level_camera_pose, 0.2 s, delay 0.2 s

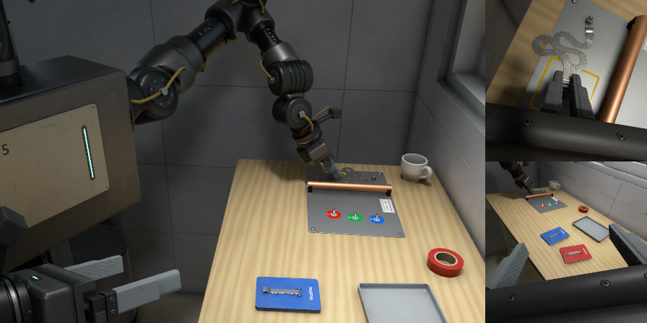R -117 343 389, 72 23 65, 68 -36 -63, 110. L 232 558 1004, 57 82 6, 10 0 -99, 11. Camera 1376, 0 46 89, 100 0 0
R471586347572523565568464437110 L558640501557582506510500401011

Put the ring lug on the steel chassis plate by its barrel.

L558640501557582506511500401030
